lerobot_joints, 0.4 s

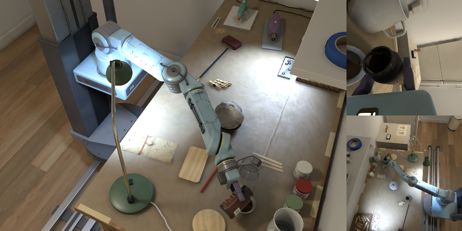R joints 10 87 -73 35 66 5 104, 848 -432 123, 70 -68 -20, 6 -23 97, 56. Torso joints 425. Base. Camera 908 -967 1100, -31 57 -76, 89 46 -2
{"j1.pos": 9.7, "j2.pos": 87.4, "j3.pos": -73.0, "j4.pos": 35.3, "j5.pos": 65.8, "j6.pos": 4.7, "j7.pos": 103.7, "grip.pos": 77, "t1.pos": 424.7, "forward.pos": 0.0, "left.pos": 0.0, "turn_left.pos": 0.0}

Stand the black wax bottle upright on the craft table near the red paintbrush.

{"j1.pos": 14.3, "j2.pos": 82.1, "j3.pos": -55.3, "j4.pos": 33.4, "j5.pos": 68.2, "j6.pos": 8.1, "j7.pos": 96.9, "grip.pos": 69, "t1.pos": 424.7, "forward.pos": 0.0, "left.pos": 0.1, "turn_left.pos": 0.0}
